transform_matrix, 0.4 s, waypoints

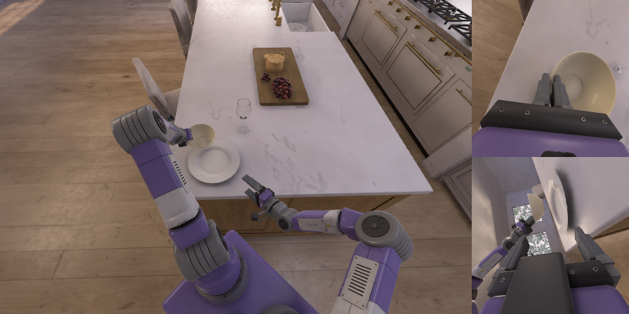R 335 277 1028, 9 97 -21, -2 -21 -98, 94. L 311 659 1050, 41 40 -82, 81 -57 13, 10. Camera 21 49 1817, 41 38 -83, 69 -73 0
right matrix: 0.996 -0.015 0.086 0.335 -0.088 -0.212 0.973 0.277 0.003 -0.977 -0.213 1.028; gripper: 0.094
left matrix: 0.412 0.812 0.414 0.311 0.721 -0.568 0.397 0.659 0.557 0.135 -0.819 1.050; gripper: 0.010

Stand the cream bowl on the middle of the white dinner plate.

right matrix: 0.996 -0.016 0.086 0.336 -0.088 -0.212 0.973 0.277 0.003 -0.977 -0.213 1.028
left matrix: 0.481 0.747 0.459 0.303 0.675 -0.650 0.350 0.582 0.559 0.141 -0.817 1.029; gripper: 0.000
